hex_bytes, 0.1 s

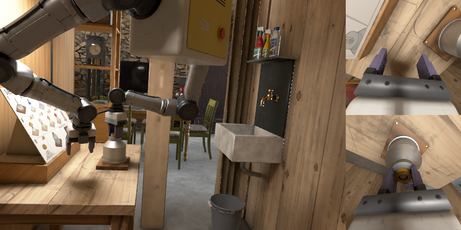R -242 260 1077, 0 100 0, -74 0 67, 35. L -345 293 931, -18 94 29, 85 0 52, 73. Base. Camera 404, 1 14 99, 100 -7 0

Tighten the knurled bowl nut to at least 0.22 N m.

8008008007FF7FE8A484B800800800800800800388800800800
